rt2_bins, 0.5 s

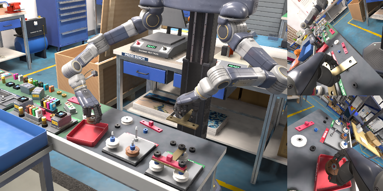R 543 -216 70, 0 0 -100, 21 98 0, 46, tips 14 15 124, 24 77 125, 6 75 125, -10 42 56, -22 42 51. L 423 179 151, 0 0 -100, 0 100 0, 22, tips 15 -28 124, 24 -65 125, 6 -66 125, -10 -43 56, -22 -42 51. Base. Camera 1419 593 746, -77 -48 -43, -54 84 3

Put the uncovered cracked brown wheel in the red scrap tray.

0 129 118 92 128 127 134 171 128 128 128 128 128 128 128 128 128 128 128 128 128 128 128 128 128 128 128 128 128 236 128 128 128 128 128 128 128 128 128 128 128 128 128 128 128 128 128 128
